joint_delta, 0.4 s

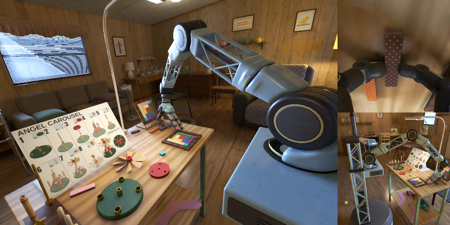R joints 17 57 -10 77 22 56 138, 783 -260 11, -6 21 -98, -100 -8 4, 17, tips 0 -24 158, 30 119 162, 0 17 160, -30 119 162. Torso joints 470. Base. Camera 91 484 493, 62 -71 -35, -77 -64 -7

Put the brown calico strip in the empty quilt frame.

R495432506556460481406485t500502499i500493505m500497499r500487509
